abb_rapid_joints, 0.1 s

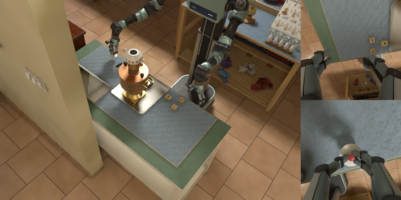R joints 23 31 54 31 -70 86, 544 -520 85, 20 -3 -98, -25 -97 -2, 8, tips 0 -14 145, 12 11 147, -12 13 146. L joints 56 10 53 6 -108 68, 659 331 313, 1 1 -100, -27 -96 -1, 92, tips 0 55 145, 12 -55 146, -12 -54 147. Torso joints 860. Base. Camera 1679 754 1664, -48 -37 -80, -64 77 4
T_ROB_R: MoveAbsJ [22.9,31.2,54.2,31.0,-69.8,86.0], vmax, fine, tool0;
T_ROB_R: g_MoveTo 8.3;
T_ROB_R: Set_thumb [0.0,-13.8,144.8];
T_ROB_R: Set_index [11.5,10.7,146.7];
T_ROB_R: Set_middle [-11.5,12.5,146.0];
T_ROB_L: MoveAbsJ [55.6,10.0,52.8,5.7,-108.1,67.9], vmax, fine, tool0;
T_ROB_L: g_MoveTo 92.4;
T_ROB_L: Set_thumb [0.0,55.1,145.3];
T_ROB_L: Set_index [11.5,-54.7,146.1];
T_ROB_L: Set_middle [-11.5,-54.2,146.6];
Set_torso [859.8];
Set_base [0.0,0.0,0.0];

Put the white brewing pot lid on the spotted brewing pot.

T_ROB_R: MoveAbsJ [26.4,29.0,57.9,28.5,-76.3,88.2], vmax, fine, tool0;
T_ROB_R: g_MoveTo 0.0;
T_ROB_R: Set_thumb [0.0,-9.0,143.0];
T_ROB_R: Set_index [11.5,5.8,144.7];
T_ROB_R: Set_middle [-11.5,8.7,144.2];
T_ROB_L: g_MoveTo 92.1;
T_ROB_L: Set_thumb [0.0,55.6,145.3];
T_ROB_L: Set_index [11.5,-54.9,146.3];
T_ROB_L: Set_middle [-11.5,-54.7,146.6];
